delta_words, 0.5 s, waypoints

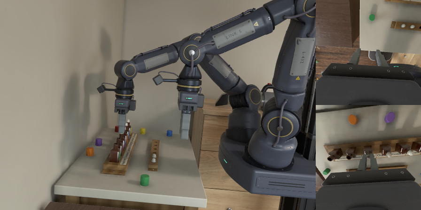R -112 285 1050, 0 100 0, 3 0 100, 11. L 92 210 796, 0 100 0, 3 0 100, 46. Base. Camera 383, 1 17 99, 100 -8 0

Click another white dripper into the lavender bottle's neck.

R down 2 tipaway 0 open 15 L left 1 ccw 1 B500500500
